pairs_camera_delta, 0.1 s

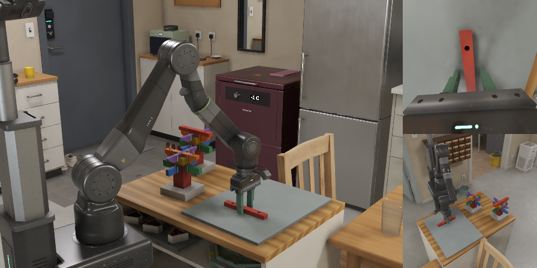R 148 250 1722, 1 96 29, -67 22 -71, 44. Base. Camera 770, -1 -96 -29

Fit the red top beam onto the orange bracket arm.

position x=+0 y=+0 z=+0 rotation rx=+0.0 ry=+0.5 rz=+0.2 grip=-34 | base forward=+0 left=+0 turn_left=+0.0
